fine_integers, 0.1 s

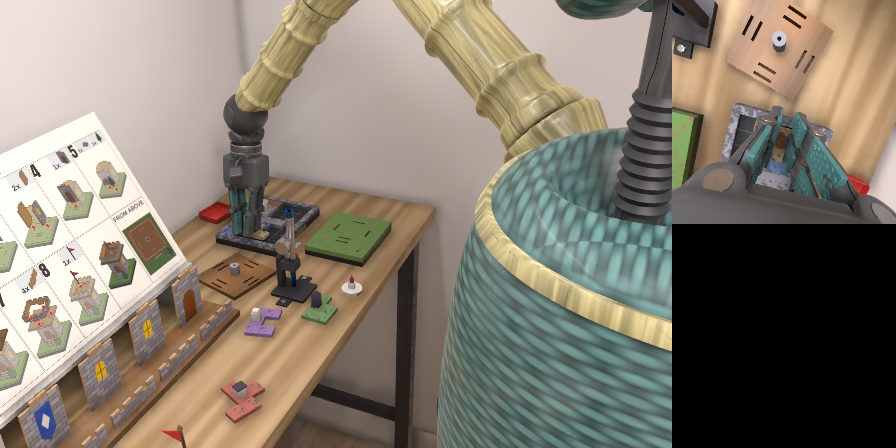R 787 -483 878, -1 17 -99, 100 1 -1, 15. Base. Camera 43 556 1574, 40 -78 -49, -90 -44 -3
78743,-48346,87785,-21147,-21408,-1697,1544,0,0,0

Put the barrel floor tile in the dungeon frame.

78768,-48401,87325,-21148,-21407,-1699,974,1,0,0
